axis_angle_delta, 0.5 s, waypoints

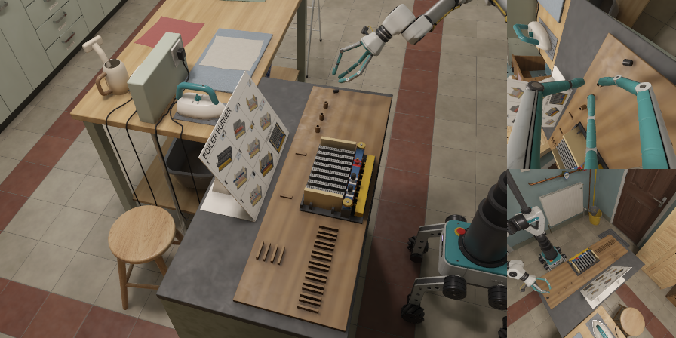R 667 -221 129, 63 29 -72, -76 5 -65, 30, tips 0 -21 199, 19 11 200, -19 11 199. Base. Camera 485 1201 1202, 25 -62 -74, -95 -29 -7

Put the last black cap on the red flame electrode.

position: 1.3 -4.8 -5.8; rotation: -0.55 -0.32 0.77 23.6; gripper: 3.0; thumb: 0.0 0.0 0.0; index: 0.0 0.0 -0.1; middle: 0.0 0.0 0.0
base: 0.0 0.0 0.0
